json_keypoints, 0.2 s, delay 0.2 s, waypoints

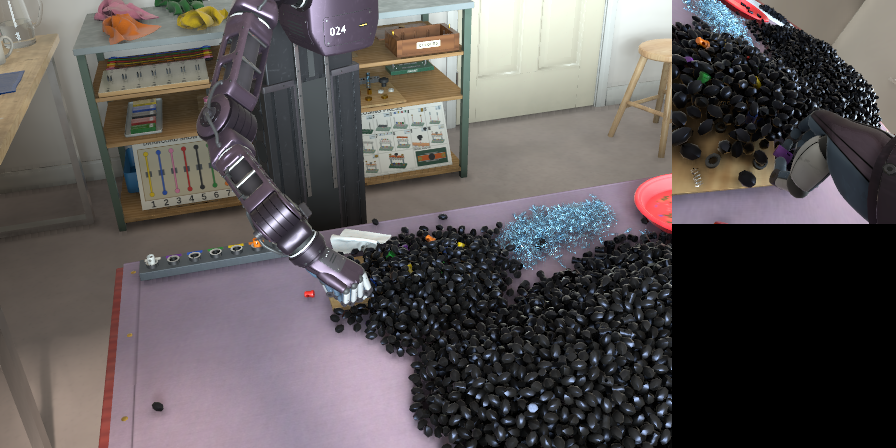R 536 -285 20, -11 13 -99, 78 62 -1, 4, tips 15 27 90, 15 49 91, 5 37 57, -8 34 51, -18 34 46. Base. Camera 1402 -781 733, -76 42 -49, 52 85 -7
{"arm": {"points": [549.2, -300.7, 138.3, 526.6, -292.7, 20.1, 545.2, -277.9, 20.0], "thumb": [14.6, 26.8, 90.4], "index": [15.2, 49.4, 91.3], "middle": [5.3, 37.0, 56.5], "ring": [-8.0, 34.4, 50.6], "little": [-17.9, 34.0, 45.6]}, "base": [0.0, 0.0, 0.000]}

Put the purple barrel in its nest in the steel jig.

{"arm": {"points": [536.2, -314.4, 171.3, 515.7, -302.9, 53.1, 533.1, -291.5, 53.0], "thumb": [15.0, 29.0, 89.6], "index": [15.6, 46.8, 90.2], "middle": [5.3, 37.0, 57.1], "ring": [-8.0, 34.5, 50.5], "little": [-17.8, 34.0, 45.7]}, "base": [0.2, 0.0, 0.000]}
